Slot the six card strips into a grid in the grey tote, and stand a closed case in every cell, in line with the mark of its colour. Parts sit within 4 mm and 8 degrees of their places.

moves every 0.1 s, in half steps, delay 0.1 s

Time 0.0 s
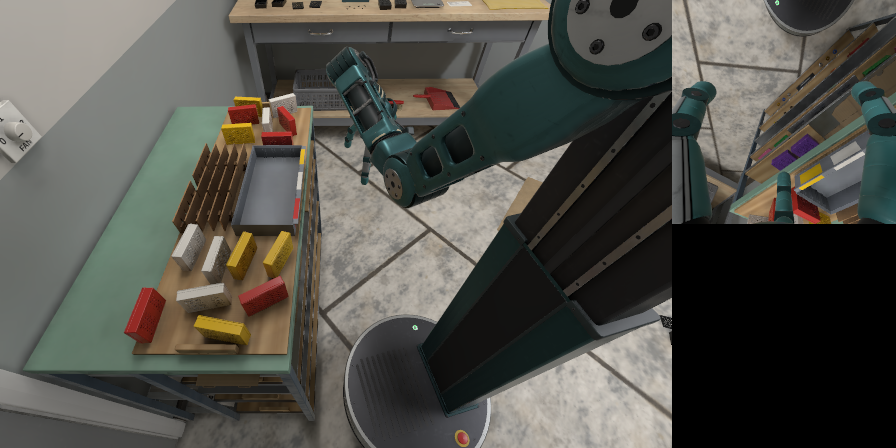C551 R523629409500600500403500476148t500416653i573542653m427542653e533587346

hold
R500494500
R500484500e500484500
R500474500e500470500
R500474500e500470498
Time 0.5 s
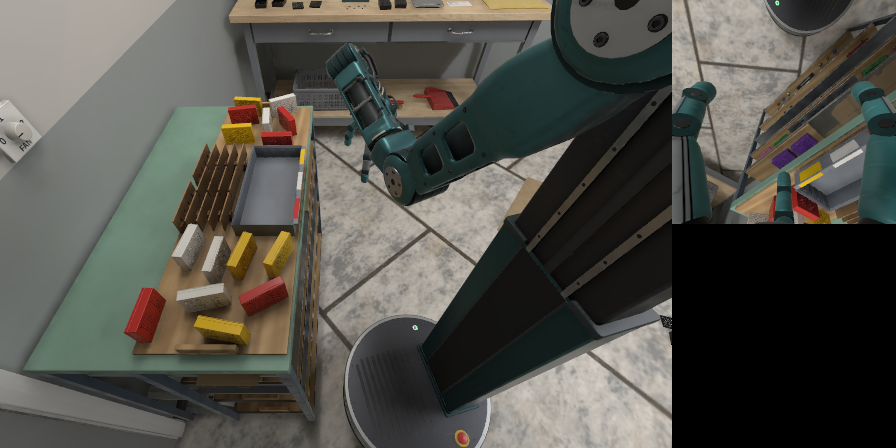C551 R523626409500600500403500476148t500416653i573542653m427542653e533586347

hold
hold
hold
R500498500
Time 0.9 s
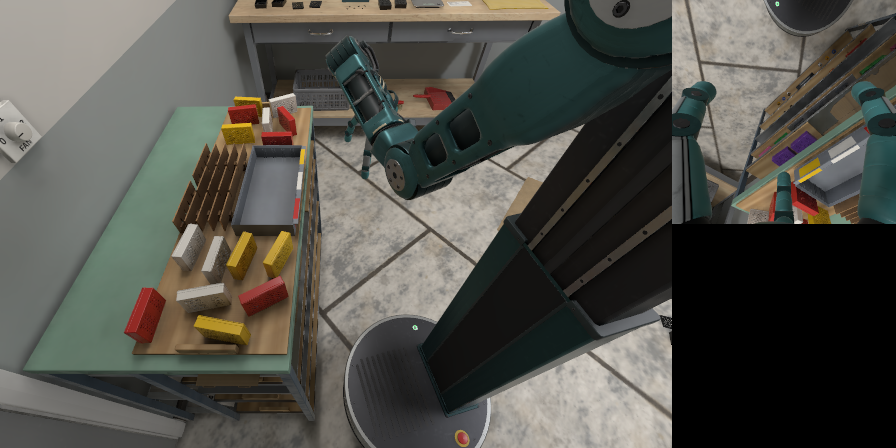C551 R523624409500600500403500476148t500416653i573542653m427542653e533583346

hold
R498498500t500502500i498499500m502499500
R478500496500490500500t500508500i493496500m507496500
R453500489502480500500t500512500i490494500m510494500
R429502476500470502500t500511500i490495500m510495500
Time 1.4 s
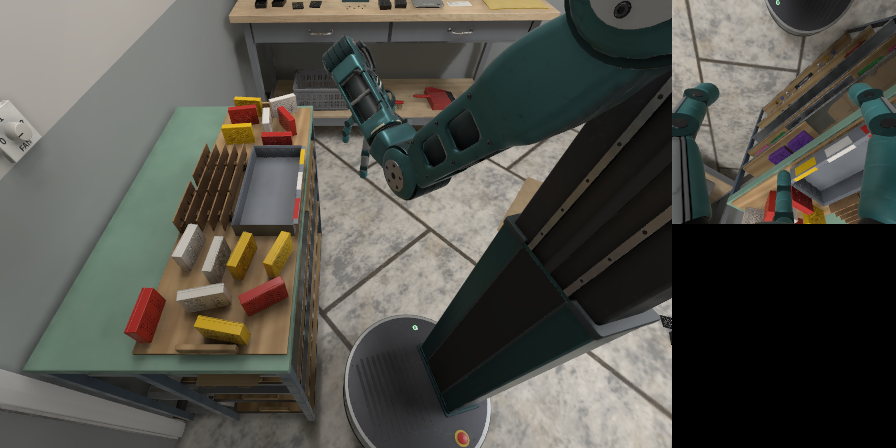C551 R520624408500600500404500471141t500421653i568539653m432539653e532583346

R415502465498466502500t500508500i491495500m509495500
R403502455498460502500t500505500i491495500m509495500
R396500447500454502500t500505500i491495500m509495500
R392500437500450502500t500506500i491495500m509495500
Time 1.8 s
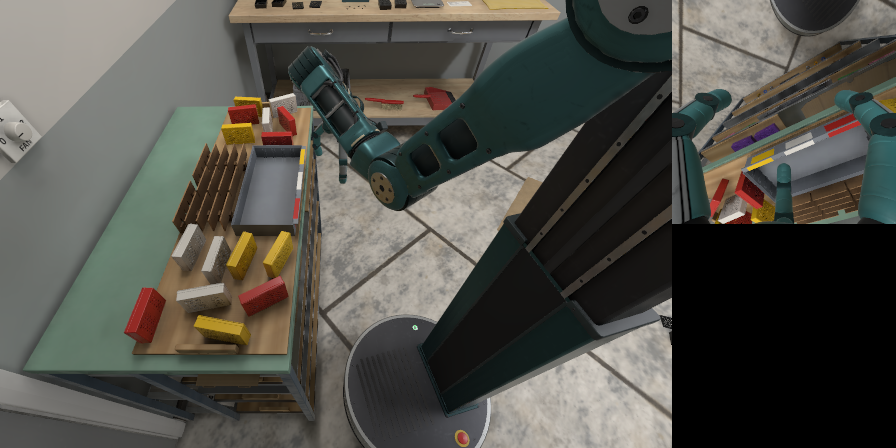C551 R501624400499600499415499447116t500432653i556533653m444533653e526583342

R388500426500448502500t500507500i491495500m509495500
R395502419498448502500t500508500i490494500m510494500
R406502419498450502500t500508500i490494500m510494500
R414502416500454502500t500508500i490494500m510494500
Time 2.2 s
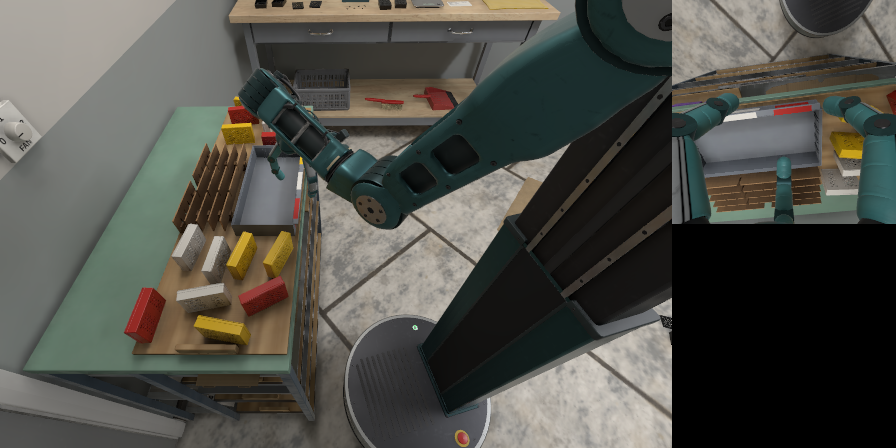C551 R478624385500600498442498419094t500440653i546526653m454526653e519584333

R419500411500454502500t500508500i490494500m510494500
R424500400500450500500t500508500i489494500m511494500
R425500392500448500500t500509500i489494500m511494500
R432500387500448502500t500512500i489494500m511494500
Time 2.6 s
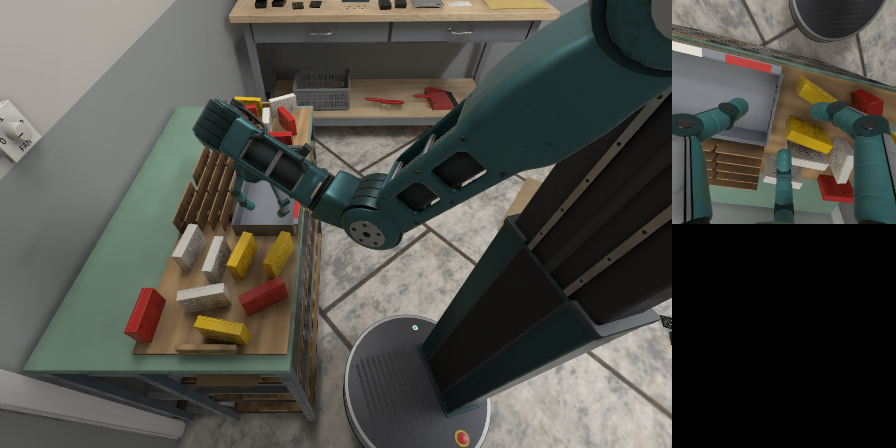C551 R461625365501600499474499403069t500450653i534519653m466519653e515584324

R440500391500452502500t500512500i489493500m511493500
R450500391500454502500t500513500i489493500m511493500
R458498390500454502500t500513499i494497499m506497499
R467498394500456502500t500513499i494497499m506497499
